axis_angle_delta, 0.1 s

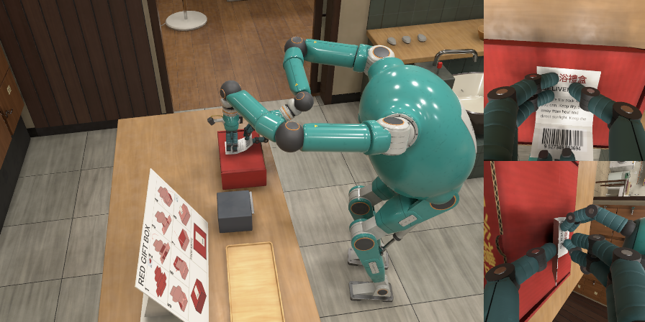R 560 97 123, 80 32 -50, 46 21 86, 16, tips 0 -18 144, 12 16 146, -12 15 146. L 630 110 94, 5 2 -100, 22 -97 -1, 13, tips 0 14 143, 12 -14 145, -12 -19 144. Base. Camera 367 1484 1218, 12 -75 -65, -99 -13 -4

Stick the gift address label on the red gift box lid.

right position: 0.2 0.0 0.0; rotation: 0.08 0.99 0.11 0.1; gripper: 3.4; thumb: 0.0 -1.3 0.1; index: 0.0 0.6 0.1; middle: 0.0 0.6 0.1
left position: 0.0 -0.1 -1.0; rotation: -0.95 0.16 0.27 0.3; gripper: 2.2; thumb: 0.0 0.7 0.3; index: 0.0 -0.4 0.2; middle: 0.0 0.0 0.2
base: 0.0 0.0 0.0
